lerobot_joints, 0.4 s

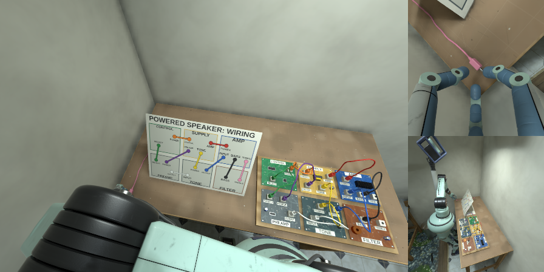R joints -88 57 91 -58 44 -50, 134 564 52, 53 5 -85, -84 -8 -53, 26, tips 0 -21 147, 18 10 146, -19 10 146. Torso joints 316. Base. Camera 37 223 754, 53 11 -84, 20 -98 0
{"j1.pos": -88.1, "j2.pos": 56.8, "j3.pos": 90.8, "j4.pos": -58.2, "j5.pos": 44.2, "j6.pos": -50.1, "grip.pos": 19, "thumb_x.pos": 0.0, "thumb_y.pos": -21.0, "thumb_z.pos": 146.6, "index_x.pos": 18.2, "index_y.pos": 10.4, "index_z.pos": 146.4, "middle_x.pos": -19.1, "middle_y.pos": 10.3, "middle_z.pos": 146.1, "t1.pos": 315.9, "forward.pos": 0.0, "left.pos": 0.0, "turn_left.pos": 0.0}

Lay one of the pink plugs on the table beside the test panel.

{"j1.pos": -85.3, "j2.pos": 60.5, "j3.pos": 88.3, "j4.pos": -60.3, "j5.pos": 42.8, "j6.pos": -49.5, "grip.pos": 19, "thumb_x.pos": 0.0, "thumb_y.pos": -20.8, "thumb_z.pos": 146.3, "index_x.pos": 18.2, "index_y.pos": 10.4, "index_z.pos": 146.5, "middle_x.pos": -19.0, "middle_y.pos": 10.3, "middle_z.pos": 146.0, "t1.pos": 315.9, "forward.pos": 0.0, "left.pos": 0.0, "turn_left.pos": 0.0}
